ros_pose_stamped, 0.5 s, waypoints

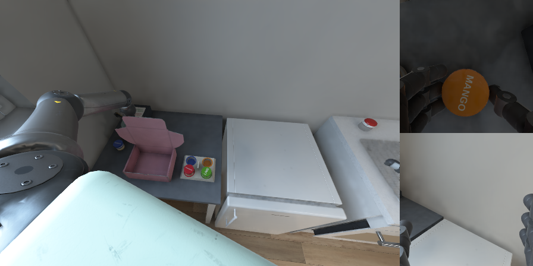R 530 -364 465, 66 74 -7, 73 -63 24, 126, tips 0 -75 145, 23 74 147, 0 74 147, -23 74 147. L 469 682 32, 1 34 -94, 100 -3 0, 48, tips 0 33 145, 23 -31 146, 0 -33 147, -23 -31 146. Base. Head 26 52. Camera 121 33 785, 55 27 -79, 44 -90 0
right_pose: {position: {x: 0.5301, y: -0.3642, z: 0.4647}, orientation: {x: -0.626, y: -0.379, z: -0.652, w: 0.199}}
right_gripper: {position: 0.1261}
right_thumb: {thumb_x: 0.0000, thumb_y: -0.0753, thumb_z: 0.1451}
right_index: {index_x: 0.0230, index_y: 0.0736, index_z: 0.1467}
right_middle: {middle_x: 0.0000, middle_y: 0.0736, middle_z: 0.1467}
right_ring: {ring_x: -0.0230, ring_y: 0.0736, ring_z: 0.1467}
left_pose: {position: {x: 0.4692, y: 0.6822, z: 0.0319}, orientation: {x: -0.706, y: -0.687, z: -0.123, w: 0.119}}
left_gripper: {position: 0.0480}
left_thumb: {thumb_x: 0.0000, thumb_y: 0.0327, thumb_z: 0.1447}
left_index: {index_x: 0.0230, index_y: -0.0307, index_z: 0.1461}
left_middle: {middle_x: 0.0000, middle_y: -0.0330, middle_z: 0.1468}
left_ring: {ring_x: -0.0230, ring_y: -0.0309, ring_z: 0.1463}
base: {forward: 0.0000, left: 0.0000, turn_left: 0.000}
head: {pan: 0.454, tilt: 0.909}

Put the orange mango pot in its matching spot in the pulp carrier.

right_pose: {position: {x: 0.5303, y: -0.3641, z: 0.4646}, orientation: {x: -0.626, y: -0.379, z: -0.652, w: 0.199}}
left_pose: {position: {x: 0.4696, y: 0.6806, z: 0.0451}, orientation: {x: -0.706, y: -0.687, z: -0.123, w: 0.119}}
left_gripper: {position: 0.0321}
left_thumb: {thumb_x: 0.0000, thumb_y: 0.0263, thumb_z: 0.1438}
left_index: {index_x: 0.0230, index_y: -0.0264, index_z: 0.1460}
left_middle: {middle_x: 0.0000, middle_y: -0.0256, middle_z: 0.1457}
left_ring: {ring_x: -0.0230, ring_y: -0.0266, ring_z: 0.1458}
base: {forward: -0.0001, left: -0.0003, turn_left: 0.000}
head: {pan: 0.453, tilt: 0.908}
